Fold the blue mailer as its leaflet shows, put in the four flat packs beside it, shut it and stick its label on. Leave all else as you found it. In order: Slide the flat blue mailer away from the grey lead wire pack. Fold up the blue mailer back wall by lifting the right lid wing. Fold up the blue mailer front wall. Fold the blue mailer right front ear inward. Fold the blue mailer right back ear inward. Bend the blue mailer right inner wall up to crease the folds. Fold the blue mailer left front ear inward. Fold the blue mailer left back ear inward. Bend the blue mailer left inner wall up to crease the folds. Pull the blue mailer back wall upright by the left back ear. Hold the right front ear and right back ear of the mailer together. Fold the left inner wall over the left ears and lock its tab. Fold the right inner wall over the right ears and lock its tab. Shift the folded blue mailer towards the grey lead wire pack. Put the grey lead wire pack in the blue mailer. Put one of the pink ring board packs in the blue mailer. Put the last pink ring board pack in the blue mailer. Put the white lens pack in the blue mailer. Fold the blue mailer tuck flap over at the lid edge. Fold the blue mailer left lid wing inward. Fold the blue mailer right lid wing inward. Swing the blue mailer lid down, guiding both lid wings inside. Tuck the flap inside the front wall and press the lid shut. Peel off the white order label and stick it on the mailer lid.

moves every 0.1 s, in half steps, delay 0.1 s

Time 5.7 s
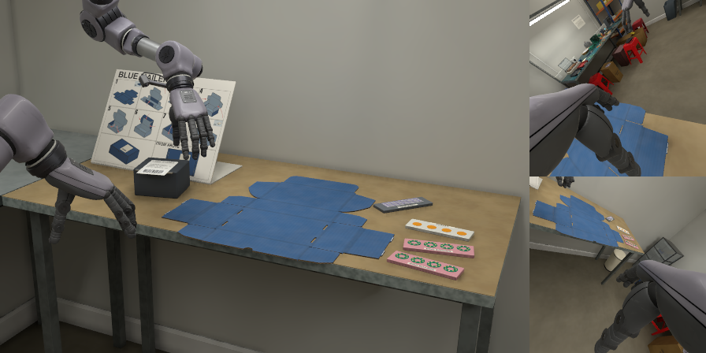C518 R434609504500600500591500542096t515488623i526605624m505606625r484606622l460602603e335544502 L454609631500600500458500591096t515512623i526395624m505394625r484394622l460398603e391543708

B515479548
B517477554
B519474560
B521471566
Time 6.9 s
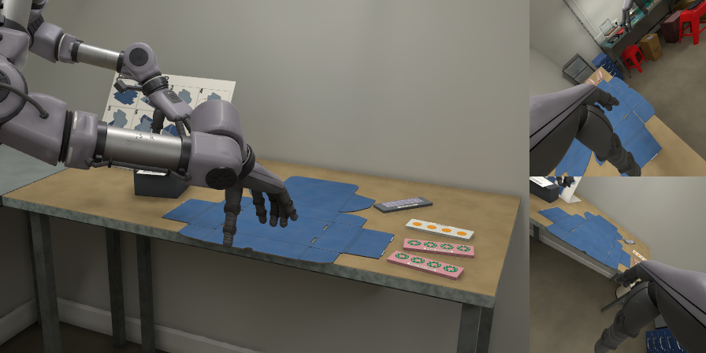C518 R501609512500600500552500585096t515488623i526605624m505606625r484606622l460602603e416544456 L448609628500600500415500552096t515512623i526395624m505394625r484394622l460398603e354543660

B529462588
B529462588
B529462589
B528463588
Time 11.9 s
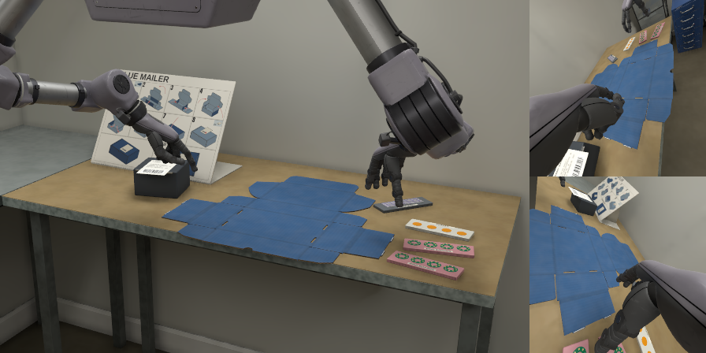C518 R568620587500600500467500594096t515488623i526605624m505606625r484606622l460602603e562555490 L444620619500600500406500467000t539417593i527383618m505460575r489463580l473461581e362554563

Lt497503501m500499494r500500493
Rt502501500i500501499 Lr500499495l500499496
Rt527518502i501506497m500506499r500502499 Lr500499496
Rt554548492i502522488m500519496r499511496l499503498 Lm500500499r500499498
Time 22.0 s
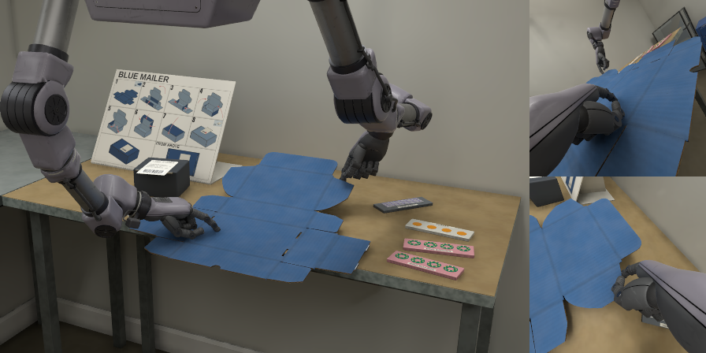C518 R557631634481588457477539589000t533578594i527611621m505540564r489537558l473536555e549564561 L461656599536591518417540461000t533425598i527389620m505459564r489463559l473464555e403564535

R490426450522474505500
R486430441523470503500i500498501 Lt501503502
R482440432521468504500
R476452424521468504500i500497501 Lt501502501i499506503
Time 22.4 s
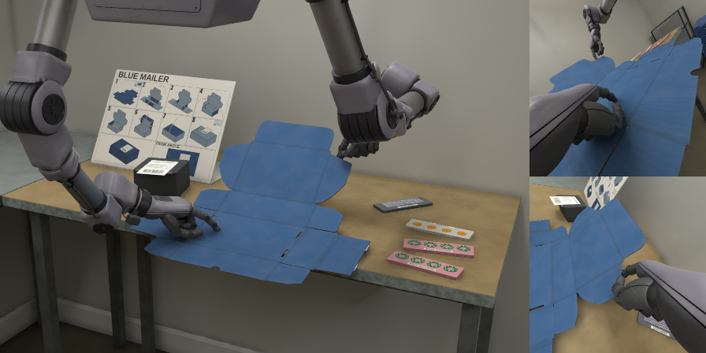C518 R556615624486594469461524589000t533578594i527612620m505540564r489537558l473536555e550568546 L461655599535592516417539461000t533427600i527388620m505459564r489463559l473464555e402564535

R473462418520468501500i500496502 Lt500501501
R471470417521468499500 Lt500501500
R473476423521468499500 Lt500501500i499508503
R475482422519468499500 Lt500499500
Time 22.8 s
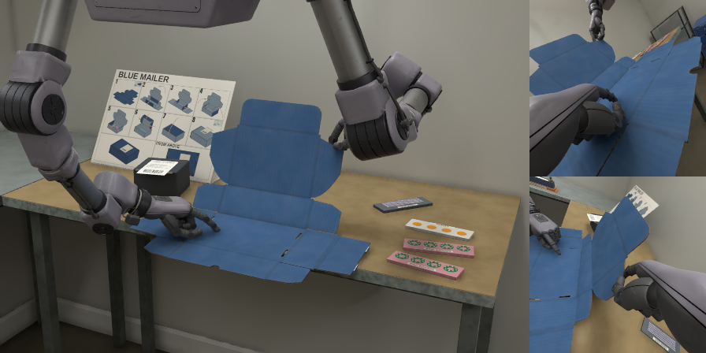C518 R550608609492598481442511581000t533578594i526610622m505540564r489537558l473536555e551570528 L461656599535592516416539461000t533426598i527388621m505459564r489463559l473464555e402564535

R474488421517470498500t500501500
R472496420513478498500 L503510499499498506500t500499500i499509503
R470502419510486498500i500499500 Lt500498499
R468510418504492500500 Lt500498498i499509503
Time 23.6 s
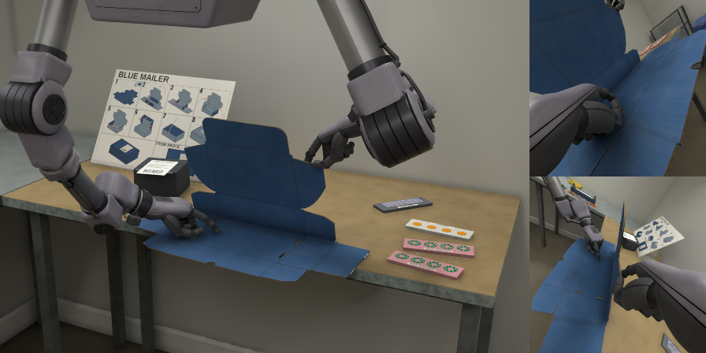C518 R538608579497600492428503569000t533577596i527611621m505540564r489537558l473536555e553560490 L461656599535592516416538461000t533422595i526390621m505459564r489463559l473464555e402564535

R476542438
R487528464t498503498i500496502
R504504502t498503497i499494502
R522476543i499493503 Li499509503
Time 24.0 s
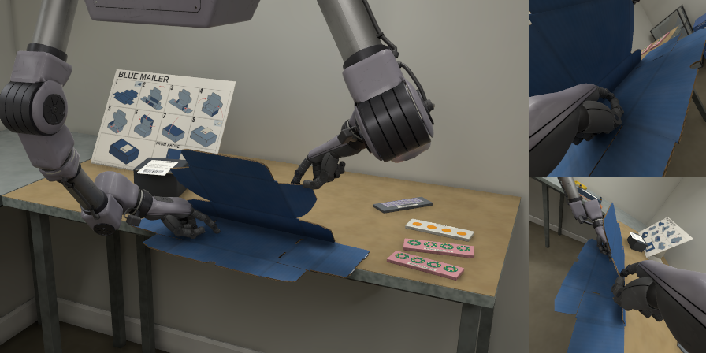C518 R532615567496600493428502569000t533577596i527615619m505540564r489537558l473536555e549554479 L461656599534592516416538461000t533422594i526390621m505459564r489463559l473464555e402564535

R536456578t498503496
R543456595i499493503
R544466602t500504495i499491503
R542478601498500499500i499492503
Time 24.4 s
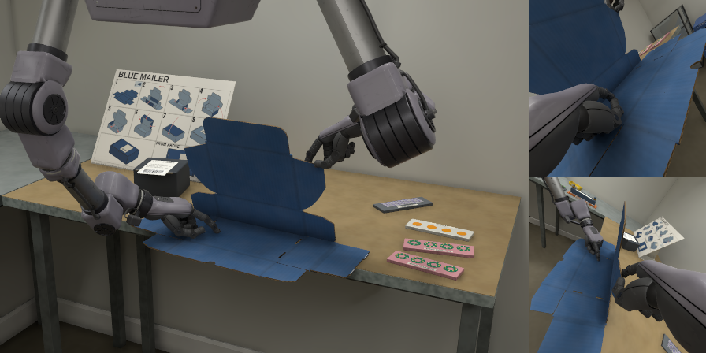C518 R540608582496600492428502569000t531577596i527612621m505540564r489537558l473536555e553560491 L461656599535592516416538461000t533422594i526390621m505459564r489463559l473464555e402564535

R542490601496506500500
R538502596486520502500
R535514593478532504500t501499501i500502499
R532522594476536503500t501498503i501505498
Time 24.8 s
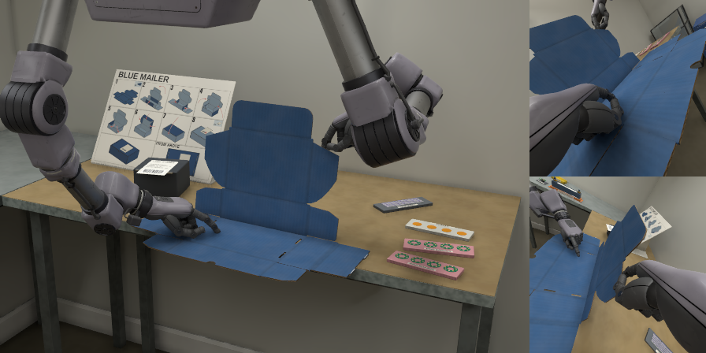C518 R548606602494599486434507575000t532581591i526604623m505540564r489537558l473536555e553568514 L461656599534592516416538461000t533422594i526390621m505459564r489463559l473464555e403564535

R532530594475536500500
R531542595473536500500
R525544581476530499500
R514526546488518498500i500501500
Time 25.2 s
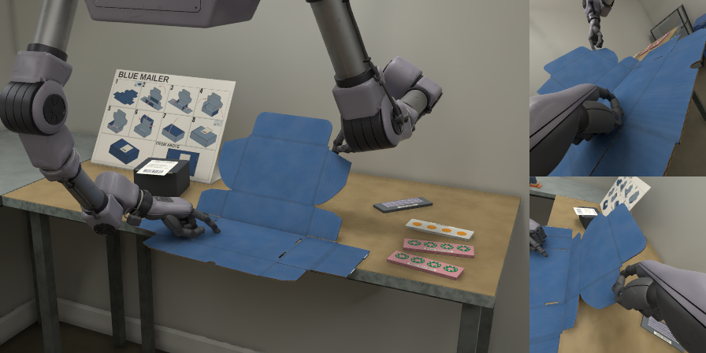C518 R554613620486594469454521586000t533579594i526609621m505540564r489537558l473536555e551570538 L461656599534592516416538461000t533422594i526390621m505459564r489463559l473464555e403564535

hold
hold
hold
R525504482505500498500
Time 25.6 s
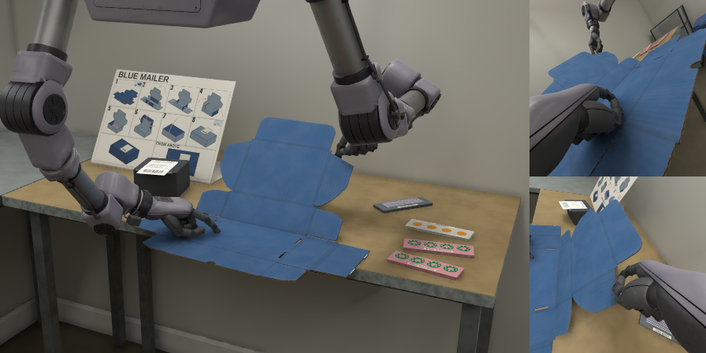C518 R555615624485593467459524588000t533579594i526610621m505540564r489537558l473536555e550569545 L461656599535592516416538461000t533422594i526390621m505459564r489463559l473464555e403564535

R550508461510498498500
R574510440514498498500
R578510433517498498500 L497506501
R566514417519498499500 L497494501
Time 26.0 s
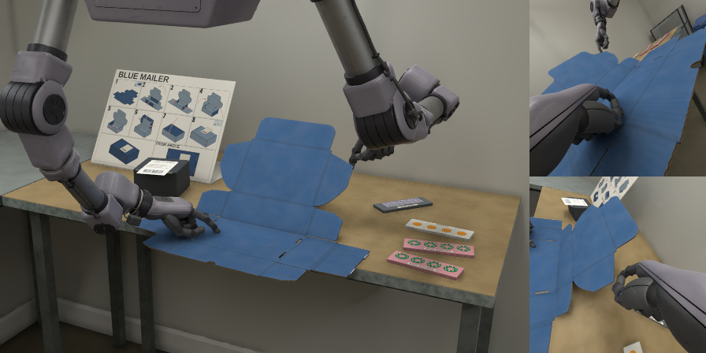C518 R566617615487596474458518589000t533579594i526610621m505540564r489537558l473536555e556567536 L461656599535592516416538461000t533422594i526390621m505459564r489463559l473464555e402564535

R540516406519498499500 L501482503497500505500i499508503
R503518400517500498500 L511482506501516503500
R473520396517500498500 L524488510504532502500i500501501
R457522401517498498500 L533496515504538500500i501494498
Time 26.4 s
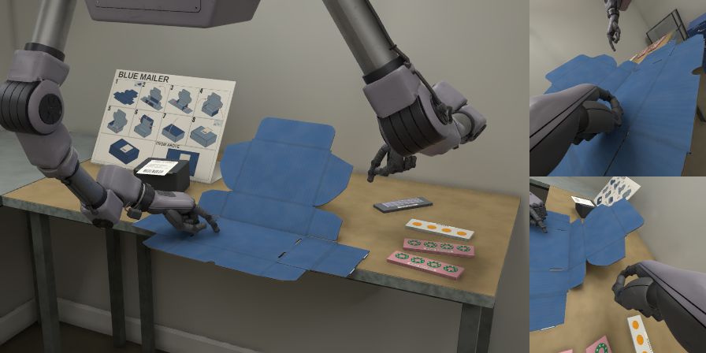C518 R572620597489598487458508590000t533579594i526610621m505540564r489537558l473536555e563563513 L463653599534593514413537467000t533422594i526398624m505459564r489463559l473464555e401564535

R454522399517498498500 L536496517505540498500i501493497
R452522402516498499500 L540496514504542497500
R447522402518498500500 L541494517504544497500i500497499
R437524417518498500500 L542496515504542497500
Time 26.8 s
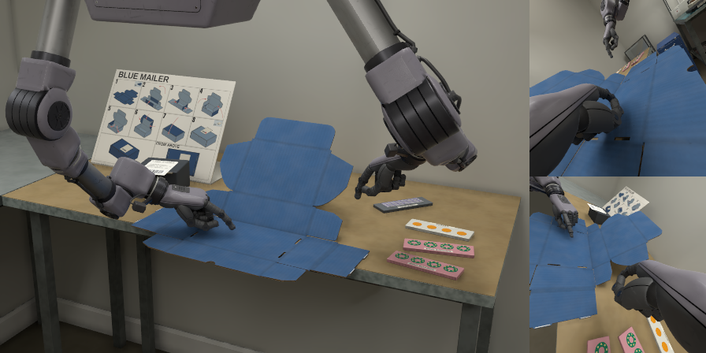C518 R562624577490600498457497590000t533579594i526610621m505540564r489537558l473536555e560554487 L471652602538592507408538495000t533422594i526391621m505459564r489463559l473464555e401569545

R424528426517498498500 L544496514505540498500
R410530439517498498500 L546500515505542498500
R404530450518498500500 L544508516504542497500
R405530457518500500500 L534520518504536497500
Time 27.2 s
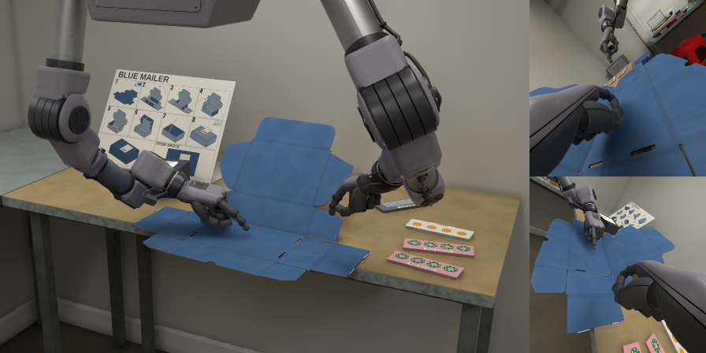C518 R548629564492599509455488589000t533579594i526610621m505540564r489537558l473536555e549548472 L479652604540592500410539520000t533422594i526390622m505459564r489463559l473464555e406573557

R405530457517498498500 L521530516504530497500
R402532453517498498500 L510528507503518499500
R403530456517498498500 L501518503
R403530456519498499500 L498514499t500502502i500501500
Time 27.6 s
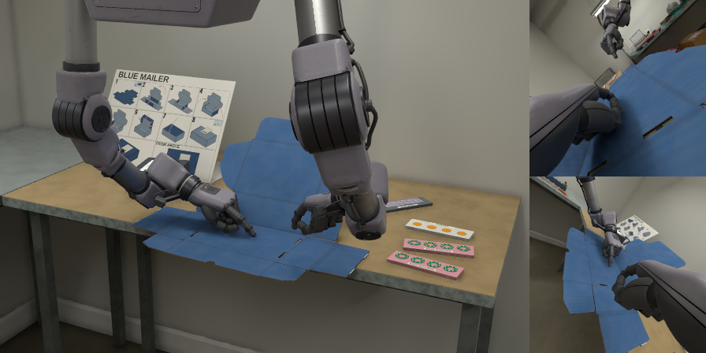C518 R526636555493597523455476586000t533579594i526610621m505540564r489537558l473536555e525549465 L484656607541591493418540540000t533419592i527388621m505459564r489463559l473464555e413576569

R408530456517498498500
R406530455517498498500 L501510498501500503500t500504505i500504501
R405532457517498498500 Lt500505506i499505502
R410546464517496498500 Lt499506507
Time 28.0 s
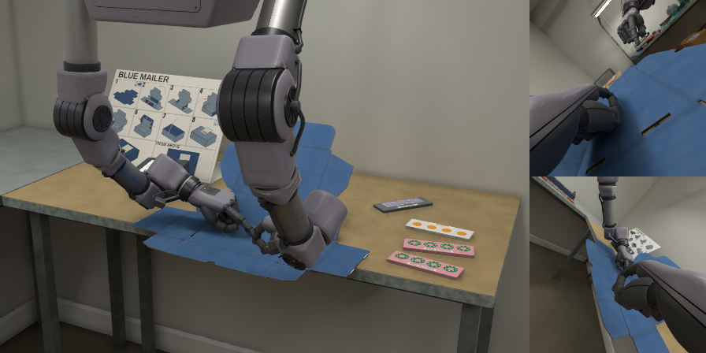C518 R506642546494593535453466582000t533579594i526610621m505540564r489537558l473536555e502546465 L484656607541591492418541540000t533418590i527387620m505459564r489463559l473464555e414576571

R424564476517496498500
R446586492517498498500 Lt499507508i499506502
R463598506516498499500 L501510498t500508508i499507503
R483582511513498498500 Lt500509509
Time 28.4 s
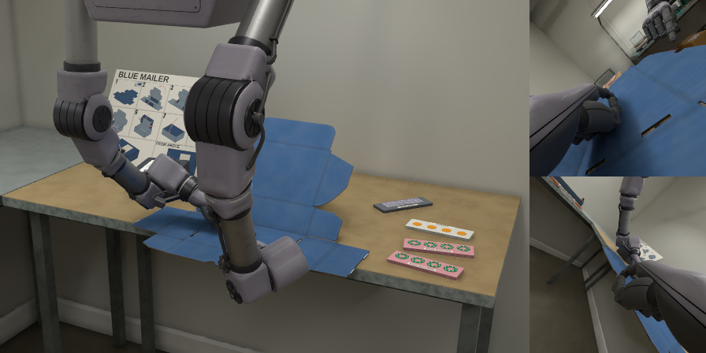C518 R492656542494588547452457576000t533579594i526610621m505540564r489537558l473536555e490551474 L484656607541591492418541539000t532419591i527388620m505459564r489463559l473464555e414576571

R491558509508498497500 Lt500509510i499507503
R495530502 Lt500510510
Lt500510510i499507502
Lt500510510
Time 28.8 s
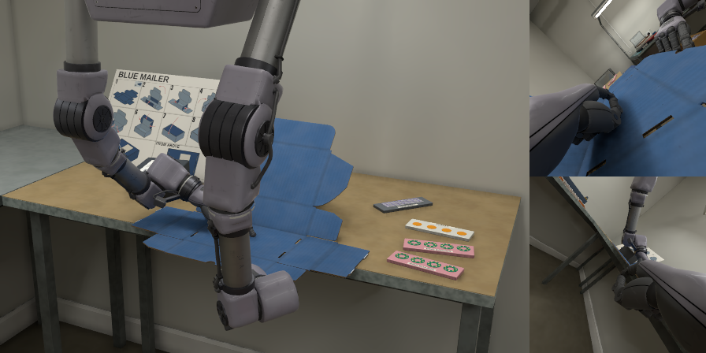C518 R490666545495585552451453573000t533579594i526610621m505540564r489537558l473536555e494561486 L484656607541591492418541539000t533420592i527389621m505459564r489463559l473464555e414576570

Lt500510511
R503500504 Lt500511511
R510506523
R518506543
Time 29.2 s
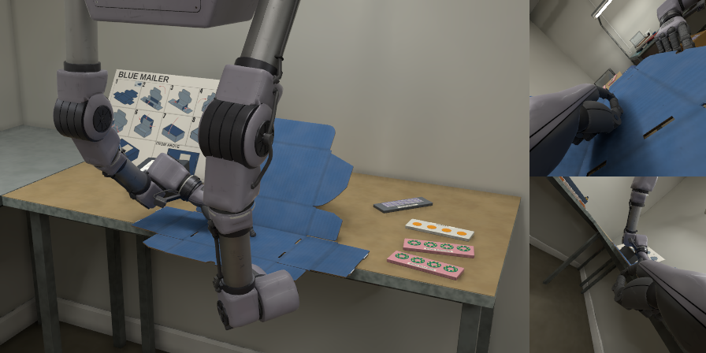C518 R490666545495586551451453573000t533579594i526610621m505540564r489537558l473536555e494561486 L484656607541591492418541539000t533420593i526390621m505459564r489463559l473464555e414576570

R515488535 Lt499512511
R506462514496502498500 Li499506502
R500442504487502495500
R501430507478504491500 Lt500511511
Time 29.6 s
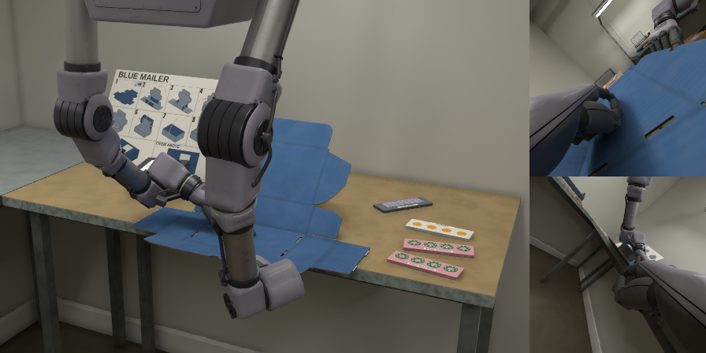C518 R492663550496587550451455575000t533579594i526610621m505540564r489537558l473536554e493561486 L485656607541591492418541539000t532422594i526391621m505459564r489463559l473464555e414576571

R507422517475506487500
R511420526472506485500
R520428540472508485500 Lt501512511i500504502
R527438552473510486500
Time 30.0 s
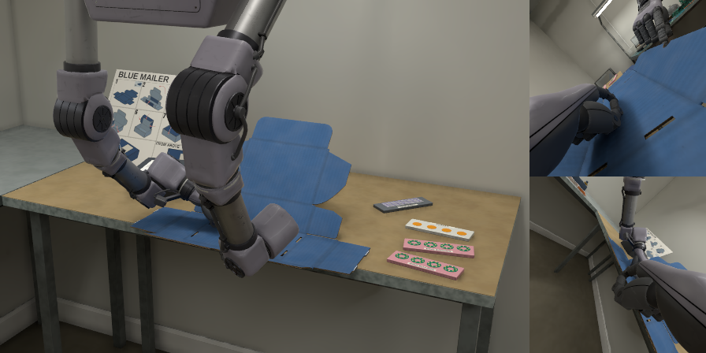C518 R493648551505594532450474583000t533579594i526607623m505540564r489537558l473536554e484549475 L485656607541591492417541539000t532422594i526391621m505459564r489463559l473464555e414576571

R529454556485508490500
R528472551i500504498 Lt501512510
R525484547500504500500i500504498 Li500503501
R522494543i500504498 Lt501512511
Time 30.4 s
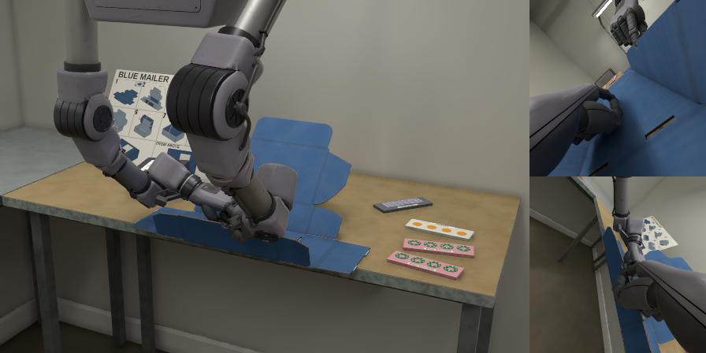C518 R499640561512597523451485586000t533579594i526609622m505540564r489537558l473536554e485547473 L485656608541591492418541539000t532422594i526391622m505459564r489463559l473464555e414576571

R523502542
R521506538 Lt502512511
R516508531
R511508522 Li500502501
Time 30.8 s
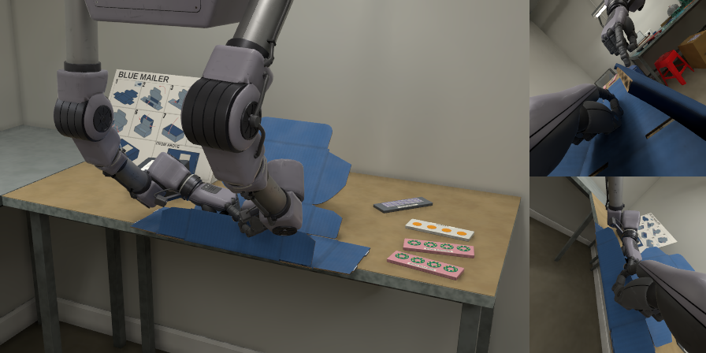C518 R502641568512597523452485586000t533579594i526610621m505540564r489537558l473536554e489552476 L485656608541591492418541539000t532422594i526391622m505459564r489463559l473464555e414576571

R507508513
R505504507
R503502504
Ri500502500 Li500501500
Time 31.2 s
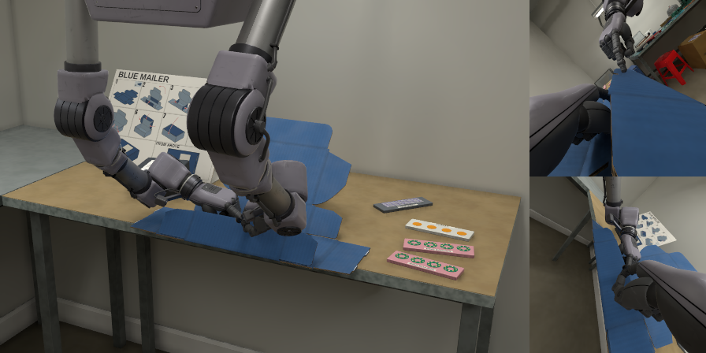C518 R504642571512597523452485586000t533579594i527611621m505540564r489537558l473536554e491555478 L485656608541591492418541539000t533422594i526391622m505459564r489463559l473464555e414576571

Lt501511510
hold
hold
R496494487499498497500i500502499 Lt501511510
R492488471502492496500
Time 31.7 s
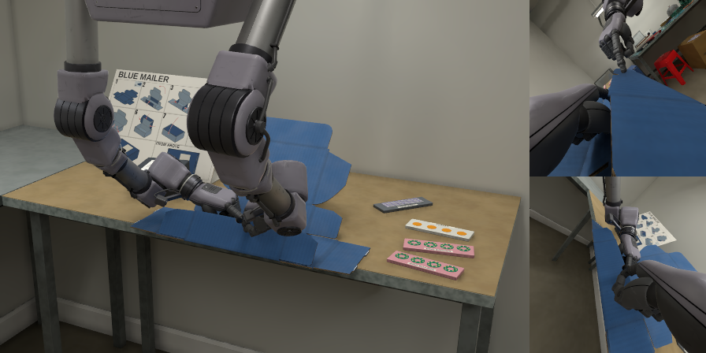C518 R504642571512597524452485586000t533579594i527611621m505540564r489537558l473536554e491555478 L485656608541591492418541539000t533422594i526391621m505459564r489463559l473464555e414576571

R497492446503488495500i500502499 Lt501511509i500501500
R507502431504484493500
R529508427503482490500i500499500 Lt501510509
R551512432505482491500i500498501
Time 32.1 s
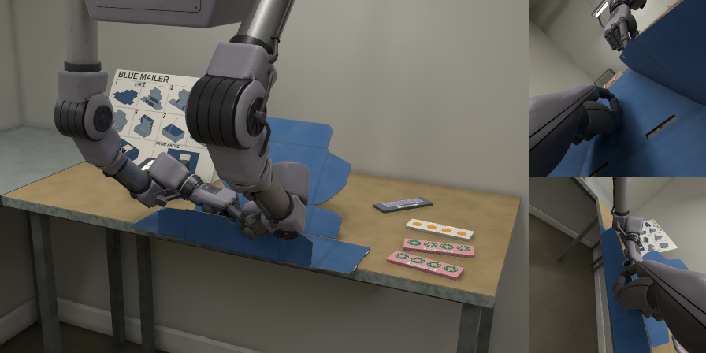C518 R504640562513596527445485582000t533579594i527613620m505540564r489537558l473536554e491550472 L485656608541591492418541539000t533421593i526390621m505459564r489463559l473464555e414576571

R568516443505480491500i500498501
R574520458505482491500i500498501 Li500502501
R583524471503484490500
R583526480502488492500 Lt501510509
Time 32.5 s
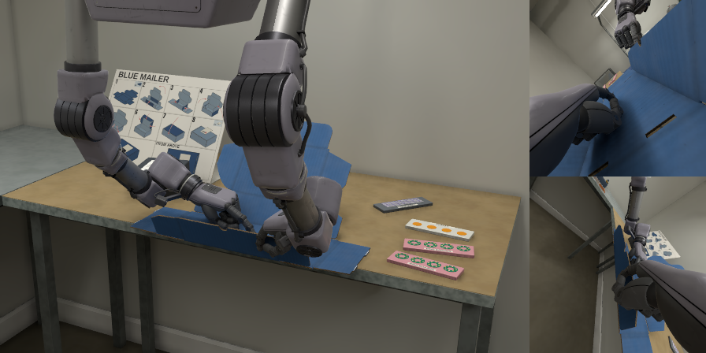C518 R516643551515594532433486573000t533579594i527611621m505540564r489537558l473536554e506548466 L485656608541591492418541539000t533421592i526390621m505459564r489463559l473464555e414576571

R575526485 Lt501509509i500501501
R559522486
R535514489500500500500
Li500502501
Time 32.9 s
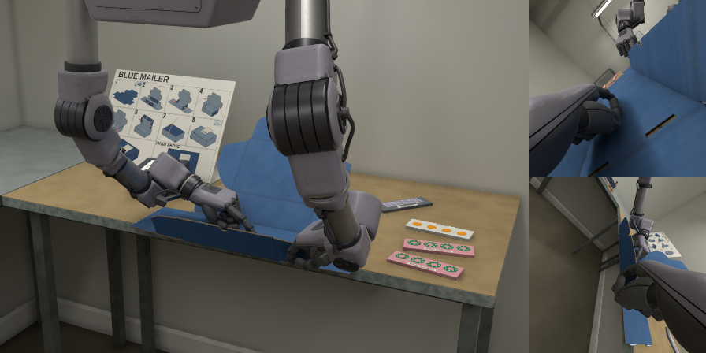C518 R530648548516593534429487569000t533579594i526610621m505540564r489537558l473536554e519551466 L485656608541591492418541539000t533421592i526390621m505459564r489463559l473464555e414576571

hold
R496500498498500499500
hold
R499500497
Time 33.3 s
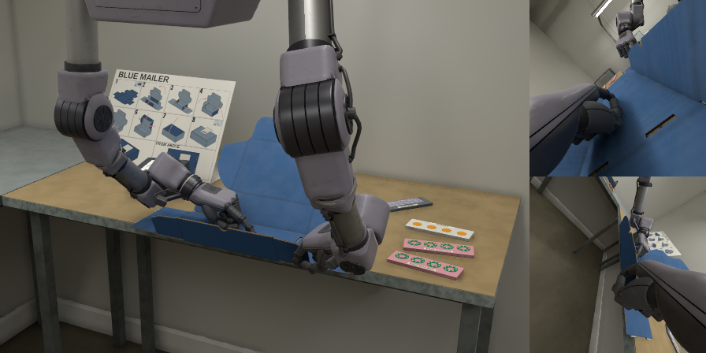C518 R533649547516593534429487569000t533579594i526610621m505540564r489537558l473536554e520551467 L485656608541591492418541539000t533421592i526389621m505459564r489463559l473464555e414576571

Lt500508509
hold
R499500497 Li500502500
R498500495
hold
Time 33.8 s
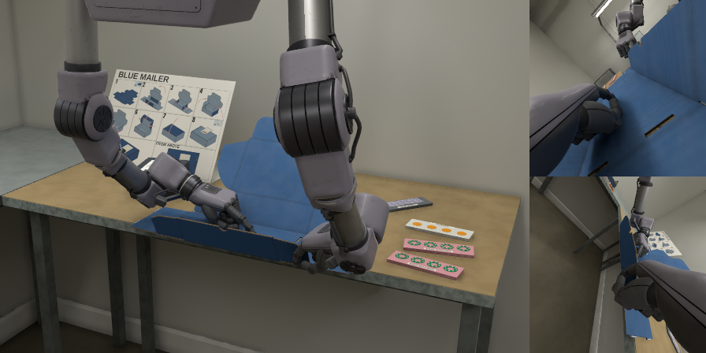C518 R533649547516593534428487569000t533579594i526610621m505540564r489537558l473536554e520551467 L485656608541591492418541539000t532421592i527389621m505459564r489463559l473464555e414576571

R499500497
hold
Lt501509509i500503501
R505496512495500502500
R516490533487498507500 Li500503502
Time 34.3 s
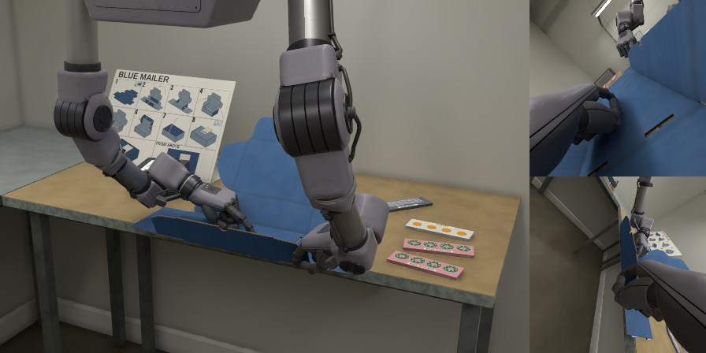C518 R533649547516593533429487569000t533579594i526610621m505540564r489537558l473536554e520551467 L485656608541591492417541539000t532421592i527389621m505459564r489463559l473464555e414576571

R522482557478498511500 Li500504502
R520482565469500516500
R509482568464500517500
R498482564461500518500 Lt501509508
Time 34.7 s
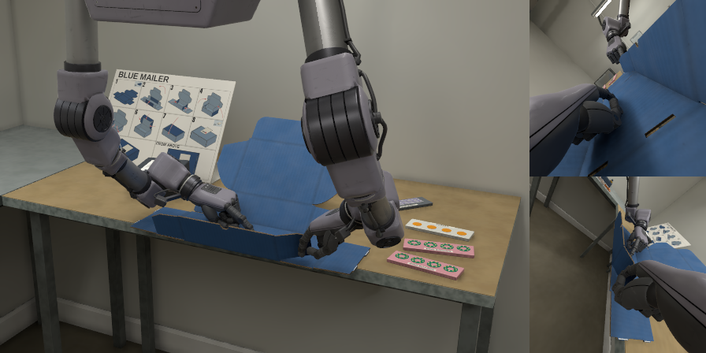C518 R536646556509597521429492570000t533579594i526610622m505540564r489537558l473536554e530555472 L485656608541591492418541539000t532421592i527389621m505459564r489463559l473464555e414576571

R484482561468496515500
R471486555483490507500i500501499
R458490546494482503500
R450494535499478502500i500502499 Lt501508508
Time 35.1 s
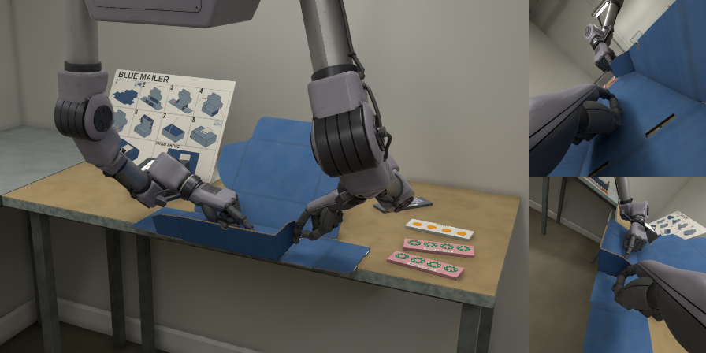C518 R534643568501600500427500568000t533579594i526609622m505540564r489537558l473536554e534563484 L485656608541591492418541539000t533421592i526390621m505459564r489463559l473464555e414576571

R449496525500476500500
R446500512500476500500
R448504500499478502500i500502499
R453508491501478503500i500502499
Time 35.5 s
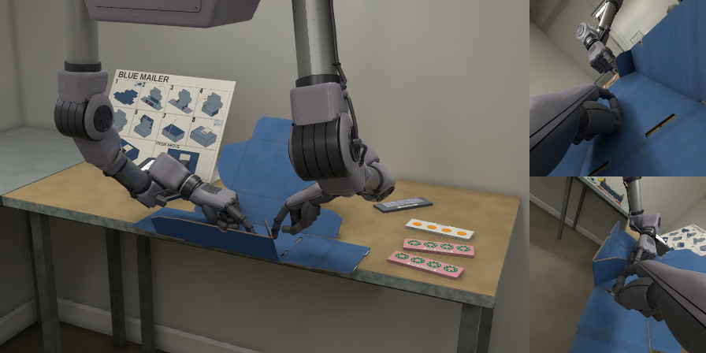C518 R522642574501600500415501553000t533579594i526609621m505540564r489537558l473536554e526568492 L485656608541591492418541539000t533421592i526390621m505459564r489463559l473464555e414576571

R466508487499484502500
hold
R501498503500498500500i500501500
R518494518 Lt501507508i500504501
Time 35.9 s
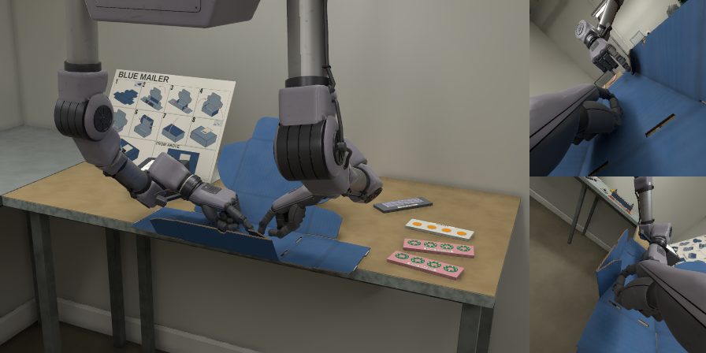C518 R516643572500600500411500545000t533579594i527611621m505540564r489537558l473536554e521569493 L485656608541591492418541539000t533421592i526390621m505459564r489463559l473464555e414576571

R532486537497502501500
R546480554487508502500
R561474552479514505500
R573474534472518506500i500499500 Li500505502
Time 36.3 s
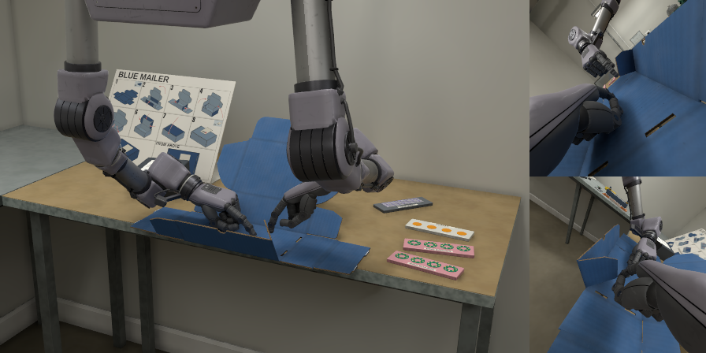C518 R524640581499600495412501548000t533579594i527611621m505540564r489537558l473536554e526571500 L485656608541591492418541539000t533421592i527389621m505459564r489463559l473464555e414576571

R581474504468522506500
R584478478468522506500 Lt500508509
R583482462468522506500
R584482460468522506500
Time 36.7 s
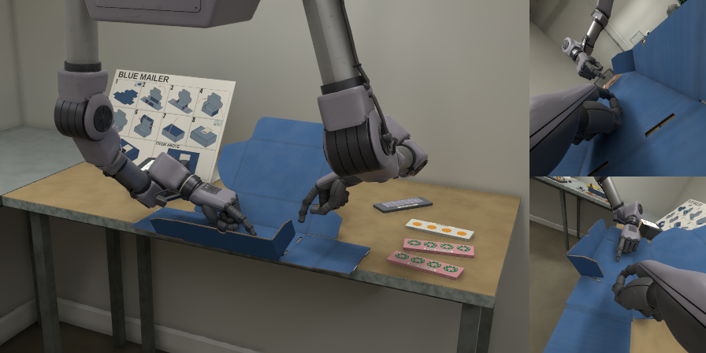C518 R540635580492596474420510560000t533579594i526610621m505540564r489537558l473536554e541571508 L485656608541591492418541539000t532421592i527389621m505459564r489463559l473464555e414576571

R582484477466522505500
R578492507466522505500
R567498540468522506500
R557502564468522506500 Lt501508508
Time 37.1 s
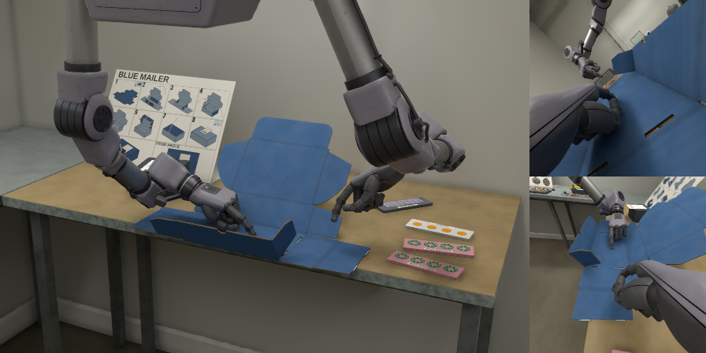C518 R556632577482587454430522568000t533579594i526610621m505540564r489537558l473536554e554567512 L485656608541591492418541539000t532421592i526390621m505459564r489463559l473464555e414576571

R543510572473518504500
R539524577480512503500
R523538564488506501500
R492550550
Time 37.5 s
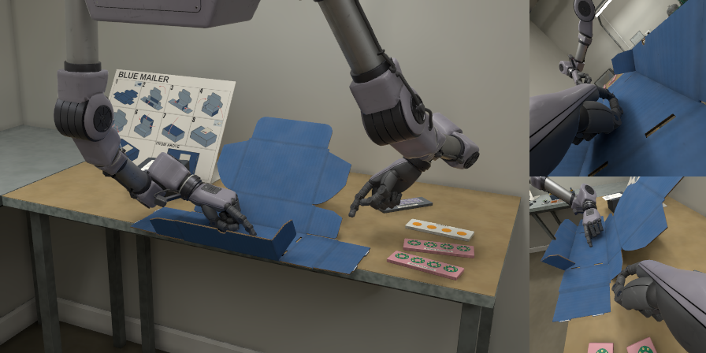C518 R565635592473577442437531571000t533579594i526610621m505540564r489537558l473536554e560566537 L485656608541591492418541539000t532421592i526390621m505459564r489463559l473464555e414576571

R466546534 Li500505502
R450526526
R455502504507500495500
R463490472518500491500
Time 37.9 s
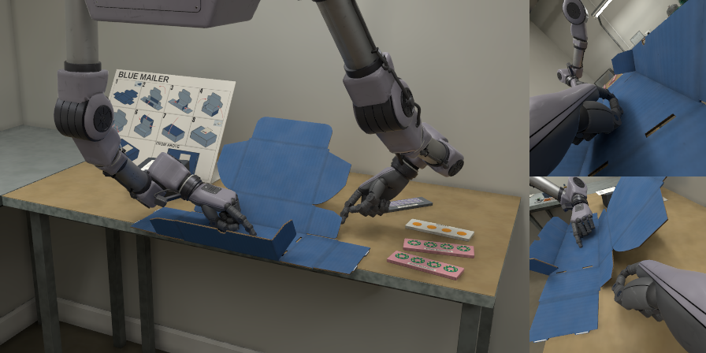C518 R560642599473576441437532571000t533579594i526610621m505540564r489537558l473536554e557564549 L485656608541591492418541539000t533421592i526390621m505459564r489463559l473464555e414576571

R469488443529500488500 Li500506502
R468492431535500485500
R463498433535500485500i500499501
R456502437535500485500
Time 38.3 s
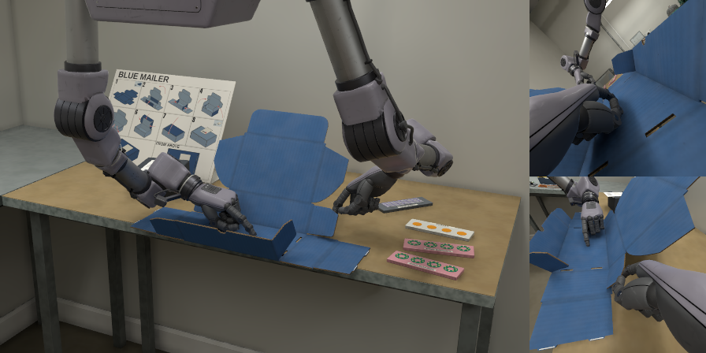C518 R552640590481589459440523577000t533579594i527610621m505540564r489537558l473536554e550570527 L485656608541591492418541539000t533421592i526390621m505459564r489463559l473464555e414576571

R451500447535500485500
R447496463535500485500
R445494480535498485500
R443494493537498485500
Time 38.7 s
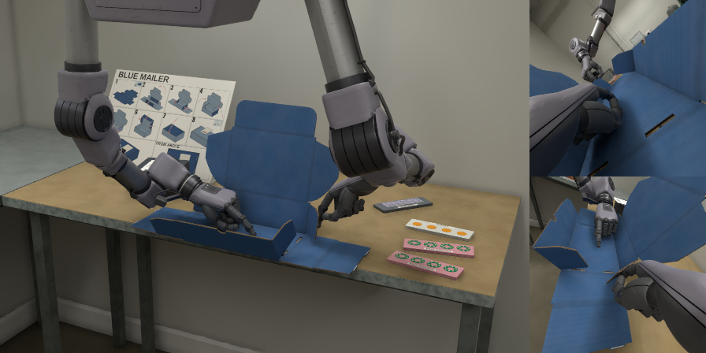C518 R543640582492598482443510581000t533579594i526609622m505540564r489537558l473536554e542569503 L485656608541591492418541539000t533421592i526390621m505459564r489463559l473464555e414576571

R444496507529500488500
R449496523514500494500
R455498542i500502499
R463506549
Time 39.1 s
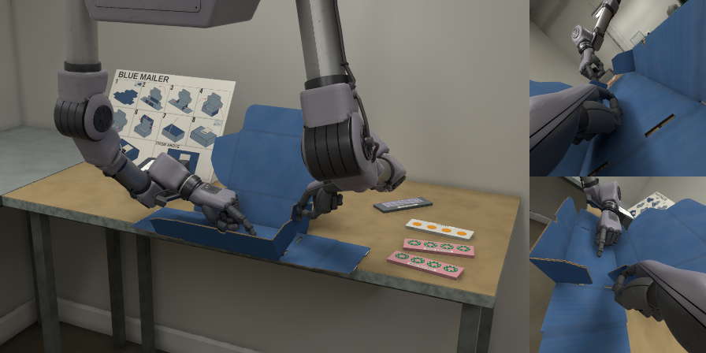C518 R533639586499600498443501582000t533579594i526608622m505540564r489537558l473536554e531569494 L485656608541591492418541539000t532421592i526390621m505459564r489463559l473464555e414576571

R470514548
R481520544500500500500
R490518533i500502499
R493510517
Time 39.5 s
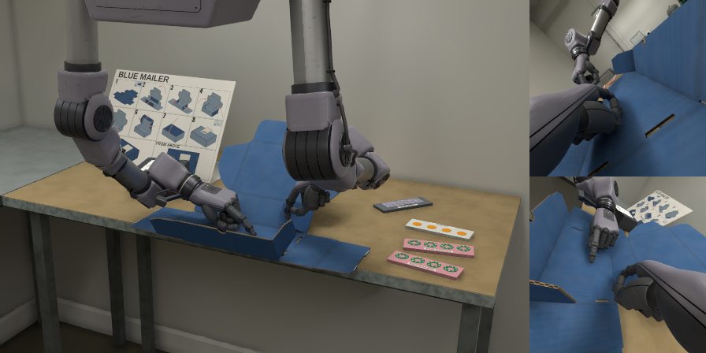C518 R527642596499600498442501582000t533579594i526610621m505540564r489537558l473536554e524573504 L485656608541591492418541539000t532421592i526390621m505459564r489463559l473464555e414576571

hold
hold
R501500498i500501500
hold
hold
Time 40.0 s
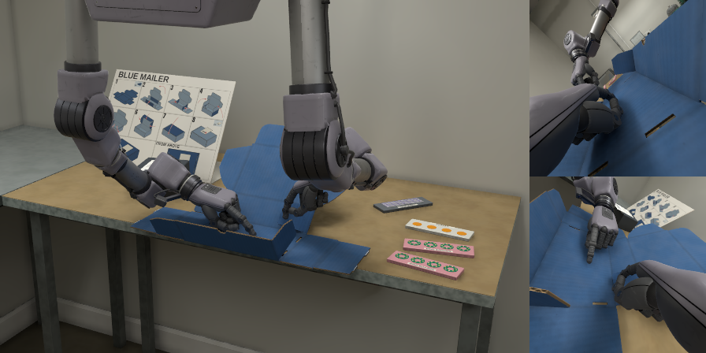C518 R527642597499600498442501582000t533579594i527611621m505540564r489537558l473536554e523573506 L485656608541591492418541539000t532421592i526390621m505459564r489463559l473464555e414576571

hold
R497486485
R493466469
R488446449
